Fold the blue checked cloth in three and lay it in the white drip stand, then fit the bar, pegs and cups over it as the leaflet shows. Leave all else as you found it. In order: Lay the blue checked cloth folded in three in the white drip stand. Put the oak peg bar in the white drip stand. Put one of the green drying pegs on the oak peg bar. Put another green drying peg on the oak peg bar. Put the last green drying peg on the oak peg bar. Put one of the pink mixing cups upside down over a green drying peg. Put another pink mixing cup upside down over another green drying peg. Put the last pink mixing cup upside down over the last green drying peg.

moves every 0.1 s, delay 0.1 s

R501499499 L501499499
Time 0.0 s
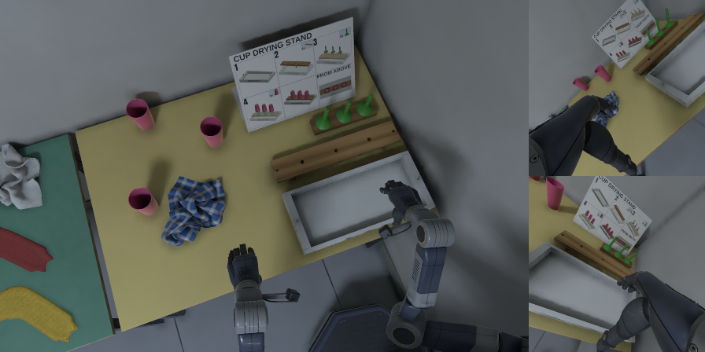C572 R588792319500600500482500598096t515488623i521606624m504606625r487607622l472604602e592794240 L488788275500600500518500402096t515512623i521394624m504394625r487393622l472396602e484788192

hold
Li501500500r500511501l500502501
Li502500500m501500500r500542494l502524507
Li502500500m502500500r502563467l506554496
Lr503549448l507560468
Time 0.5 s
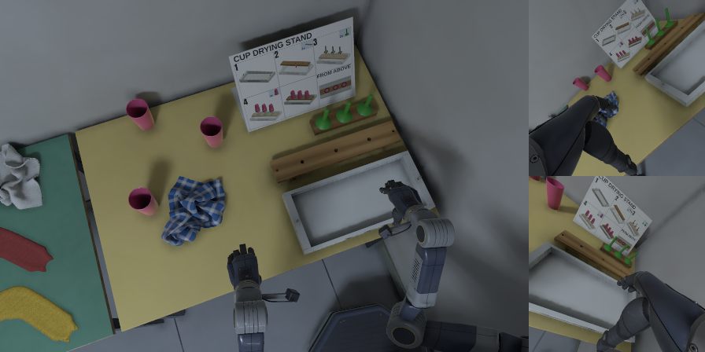C572 R587792319500600500482500598096t515488623i521606624m504606625r487607622l472604602e592794240 L488788275500600500518500402096t515512623i523395624m505394625r487425619l473413608e484788192

Ll504536455
Ll501509466
Ll500499488
Lr500499495l501500495
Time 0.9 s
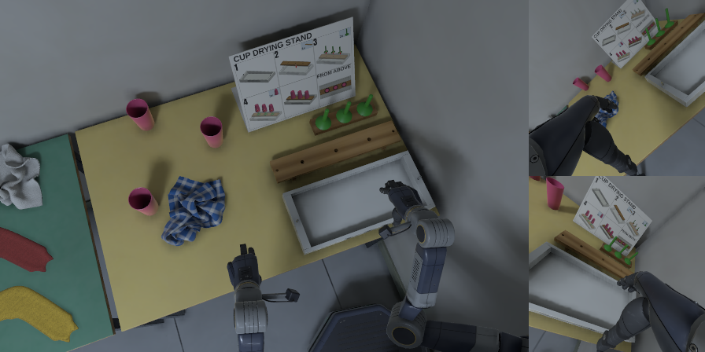C572 R587792319500600500482500598096t515488623i521606624m504606625r487607622l472604602e592794240 L488788275500600500518500402096t515512623i523394624m506394625r490461571l478462564e484788192

Ll501500497
Ri501500500r500489501l500498501 Ll500499497
Ri502500500m501500500r500458494l502476507
Rm502500500r502437467l506446496
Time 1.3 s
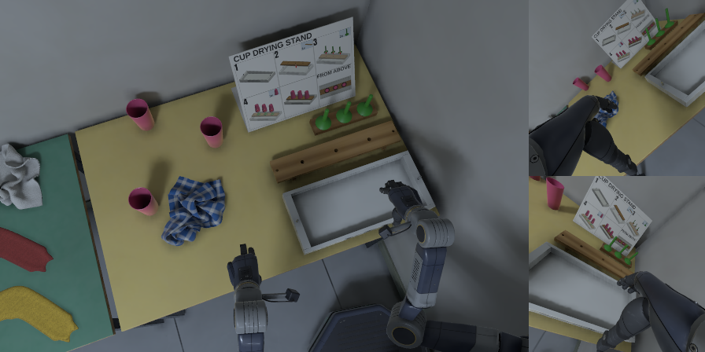C572 R587792319500600500482500598096t515488623i522605624m504606625r487598623l472602604e592794240 L488788275500600500518500402096t515512623i523394624m506394625r490460566l479461560e484788192

Rm502500500r503451448l507440468
Ri501500500l505464455
Rl501491466
Rl500501485
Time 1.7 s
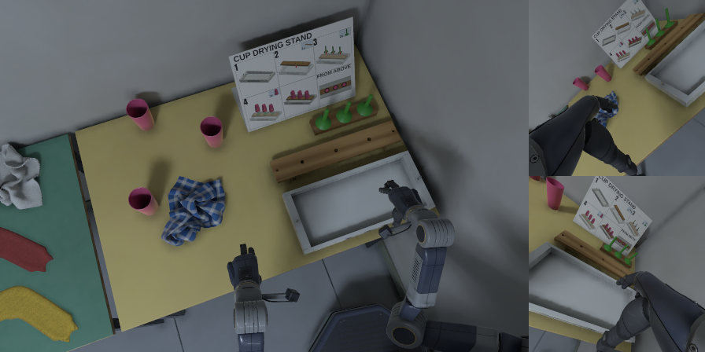C572 R587792319500600500482500598096t515488623i523605624m506606625r490539572l479537569e592794240 L488788275500600500518500402096t515512623i523394624m506394625r490460566l479461560e484788192

Rr500501495
R502498499l500500497 L502497499
R502494499e500494500 L502493499e500494500
R501487499e500488500 L501487499e500488500
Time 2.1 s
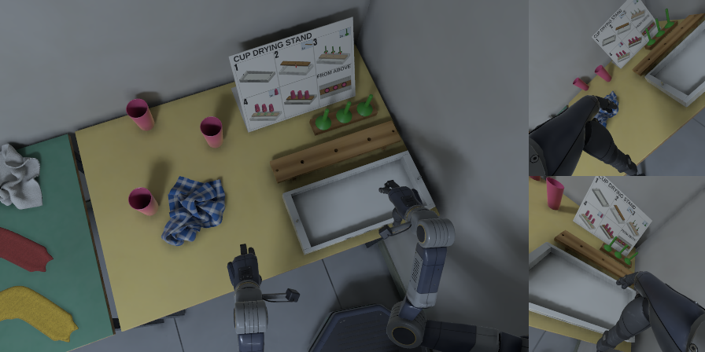C572 R588791319500600500482500598096t515488623i524605624m506606625r490540566l478539560e592794240 L488788275500600500518500402096t515512623i523394624m506394625r490460566l479461560e484787192

R501482499e500482500 L501482499e500483500
R501477499e500479501 L501477499e500479502
R501473499e499475502 L501472499e499475503
R501475499e499477502 L502474500e499477502
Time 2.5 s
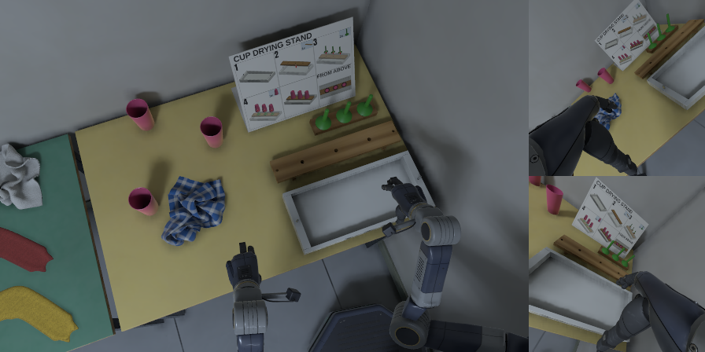C572 R587783319500600500482500598096t515488623i524605624m506606625r490540566l478539559e592787240 L488779275500600500518500402096t515512623i523394624m506394625r490460566l479461560e484780192

R502480499e500481501 L502480500e500481501
R502481500e500481500 L501481499e500482500
R501481500e500481500 L501481499e500482500
R501482499e500482500 L501481499e500482500
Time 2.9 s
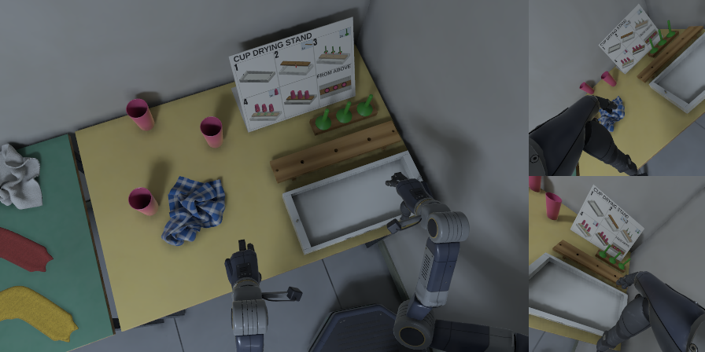C572 R588773319500600500482500598096t515488623i524605624m506606625r490540566l478539559e592777241 L488770275500600500518500402096t515512623i523394624m506394625r490460566l479461560e484771192

R501482499e501483500 L501482499e500483500
R501480499e500481500 L501480499e500481500
R502480499e500481500 L502480499e500481500
R502481499e500481500 L502480499e500481501
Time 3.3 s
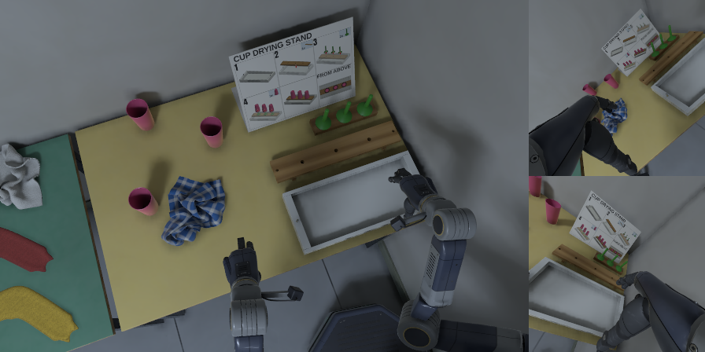C572 R587765319500600500482500598096t515488623i524605624m506606625r490540566l478539559e592769241 L488762275500600500518500402096t515512623i523394624m506394625r490460566l479461560e484763192

R501482499e501482500 L502481499e501483500
R501479499e500480500 L501478499e500480501
R502479499e500480500 L501479499e500480500
R502480499e500480500 L501480499e500481500
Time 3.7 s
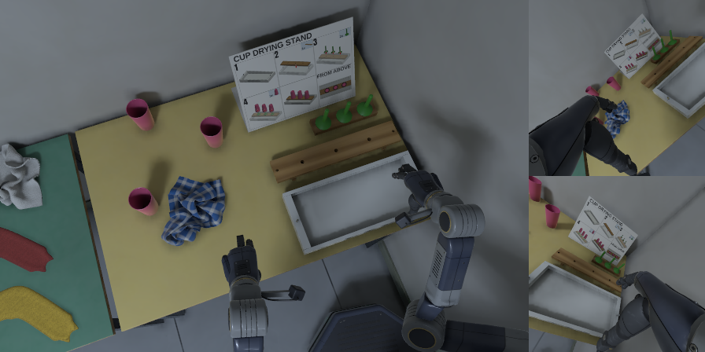C572 R587757319500600500482500598096t515488623i524605624m506606625r490540566l478539559e592761240 L488753275500600500518500402096t515512623i523394624m506394625r490460566l479461560e484754192

R501480499e500481500 L502480499e500481500
R501481499e500482500 L502481499e500482500
R501485499e501484499 L501485499e501485499
R502491499e501490498 L501491499e502490499
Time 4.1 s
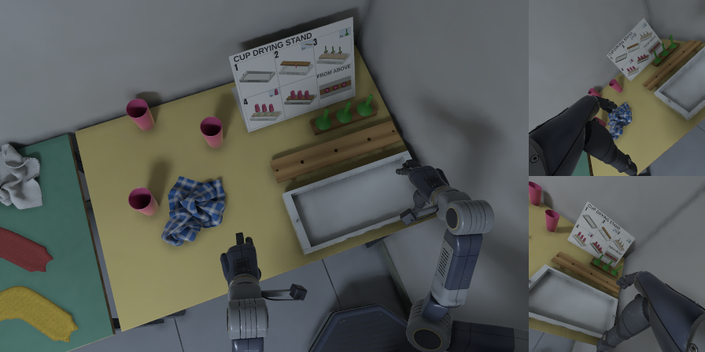C572 R587749319500600500482500598096t515488623i524605624m506606625r490540566l478539559e592752240 L488745275500600500518500402096t515512623i523394624m506394625r490460566l479461560e484746192

hold
hold
hold
hold
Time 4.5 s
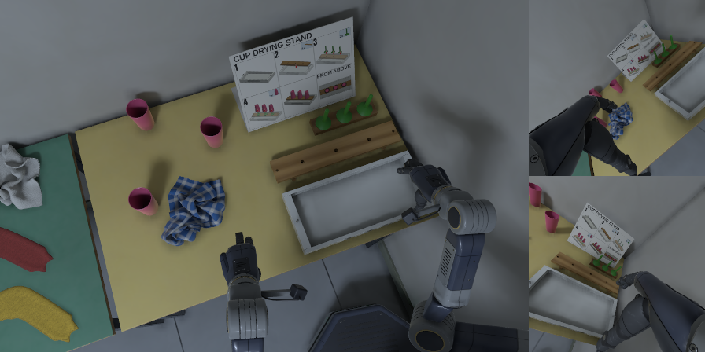C572 R588748319500600500482500598096t515488623i524605624m506606625r490540566l478539559e592750240 L488744275500600500518500402096t515512623i523394624m506394625r490460566l479461560e484743191

hold
B500501500
B501505500
B503511501
B505517502
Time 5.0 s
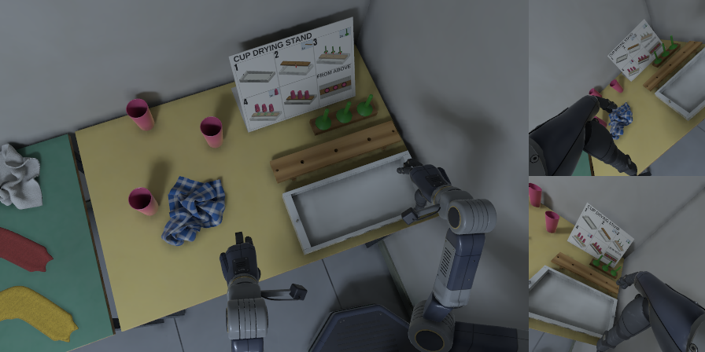C572 R587747319500600500482500598096t515488623i524605624m506606625r490540566l478539559e591750240 L488744275500600500518500402096t515512623i523394624m506394625r490460566l479461560e483743191

B507523502
B509529502
B510535503
B512540503
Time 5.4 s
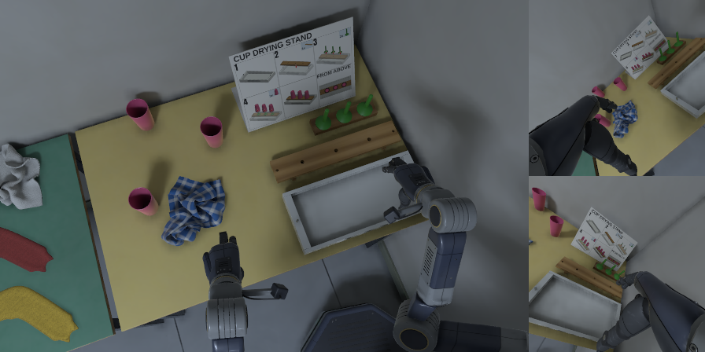C572 R576747320500600500481500598096t515488623i524605624m506606625r490540566l478539559e581750241 L477744275500600500519500402096t515512623i523394624m506394625r490460566l479461560e473743192

B513545503
B514549504
B515552505
B516555505
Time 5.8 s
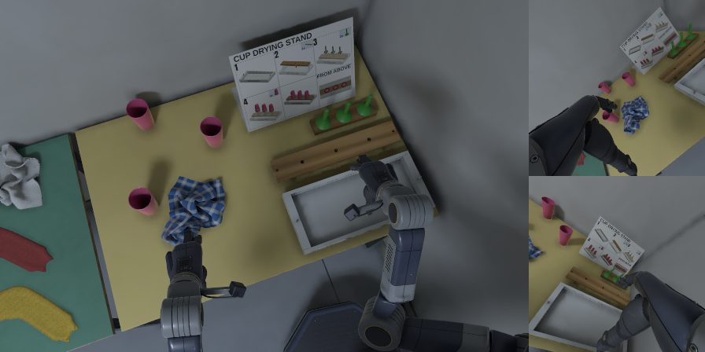C572 R555747322500600500480500598096t515488623i524605624m506606625r490540566l478539559e561750242 L456744276500600500520500402096t515512623i523394624m506394625r490460566l479461560e454743192

B516557505
B516559505
B517560505
B518560504
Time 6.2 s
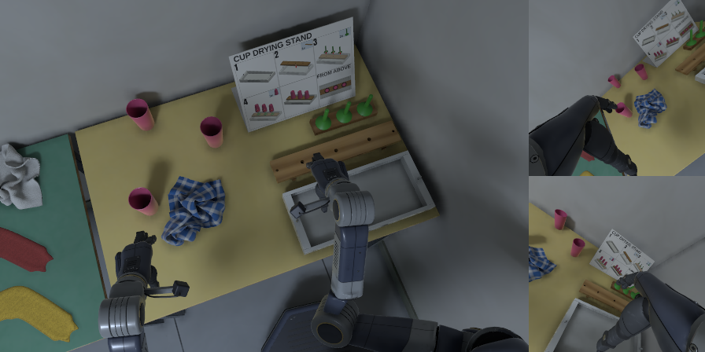C572 R527747323500600500479500598096t515488623i524605624m506606625r490540566l478539559e534750244 L429744276500600500521500402096t515512623i523394624m506394625r490460566l479461560e428743192

B517559504
B517558505
B516557505
B516554505
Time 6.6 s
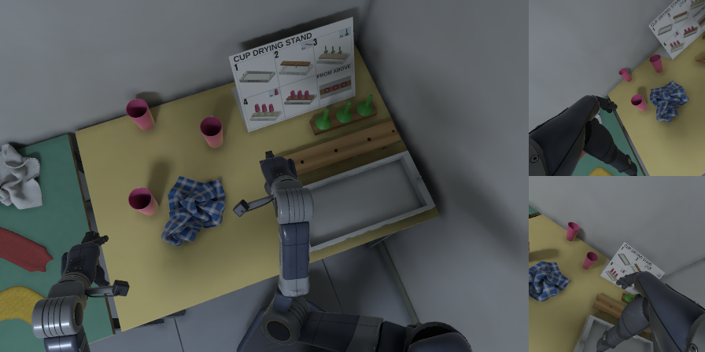C572 R498747325500600500477500597096t515488623i524605624m506606625r490540566l478539559e507750246 L401744276500600500523500403096t515512623i523394624m506394625r490460566l479461560e401743192

B515551504
B514547504
B512543503
B511538503
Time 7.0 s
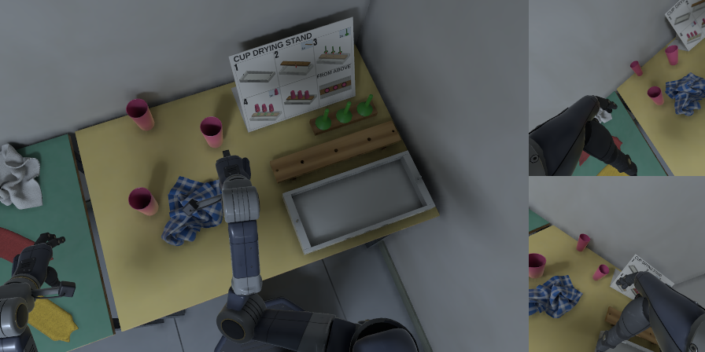C572 R473747325501600500476500597096t515488623i524605624m506606625r490540566l478539559e483750247 L376744275500600500524500403096t515512623i523394624m506394625r490460566l479461560e378743192

B509533503
B508528503
B506522502
B504515501
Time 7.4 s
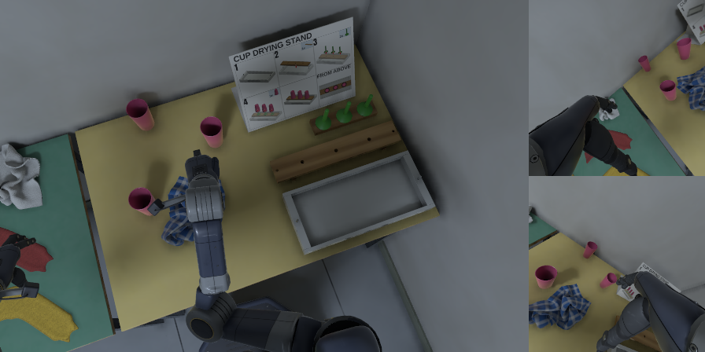C572 R457747326501600500475500597096t515488623i524605624m506606625r490540566l478539559e467750247 L360744275500600500525500403096t515512623i523394624m506394625r490460566l479461560e362743191

B502509500
hold
hold
hold
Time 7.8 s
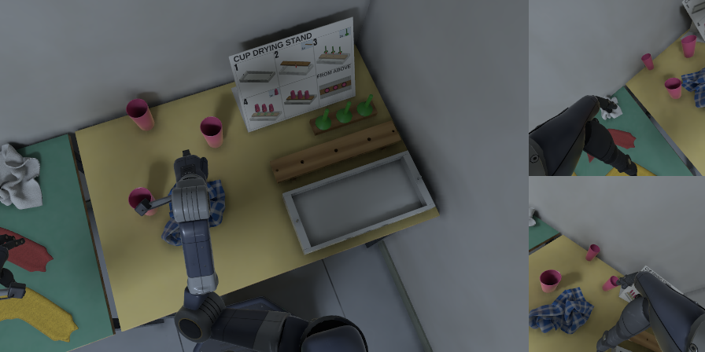C572 R452747326501600500475500597096t515488623i524605624m506606625r490540566l478539559e462750247 L356744275500600500525500403096t515512623i523394624m506394625r490460566l479461560e358743191

hold
R499500499
hold
L501499499
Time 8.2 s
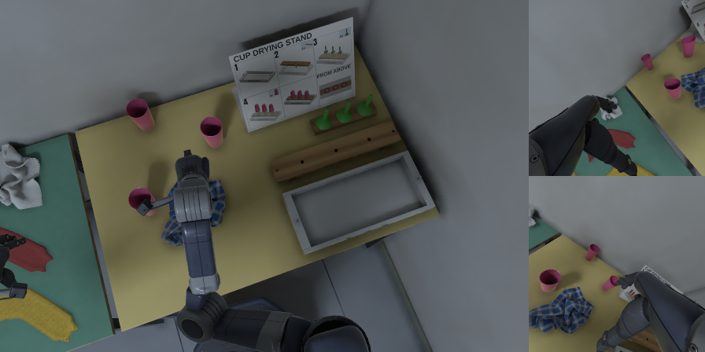C572 R452747326500600500475500597096t515488623i524605624m506606625r490540566l478539559e462750247 L356744275500600500525500403096t515512623i523394624m506394625r490460566l479461560e358743191

hold
hold
hold
hold
